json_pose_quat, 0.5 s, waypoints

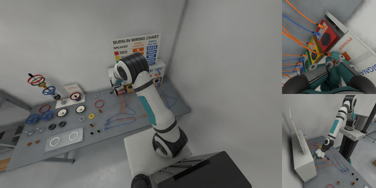R 712 151 179, 57 -12 -81, 75 -34 57, 30, tips 0 39 62, -16 11 73, 12 4 138, -11 12 140, 11 1 75. Base. Camera 13 164 918, 57 -20 -80, -33 -94 0
{"arm": {"position": [0.712, 0.151, 0.179], "rotation": [0.219, 0.789, 0.533, 0.214], "gripper": 0.030, "thumb": [0.000, 0.039, 0.062], "index": [-0.016, 0.011, 0.073], "middle": [0.012, 0.004, 0.138], "ring": [-0.011, 0.012, 0.140], "little": [0.011, 0.001, 0.075]}, "base": [0.000, 0.000, 0.000]}

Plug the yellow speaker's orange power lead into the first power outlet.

{"arm": {"position": [0.713, 0.151, 0.180], "gripper": 0.043, "thumb": [0.000, 0.036, 0.084], "index": [0.006, -0.002, 0.024], "middle": [0.027, 0.018, 0.145], "ring": [-0.014, 0.016, 0.142], "little": [-0.005, 0.005, 0.020]}}
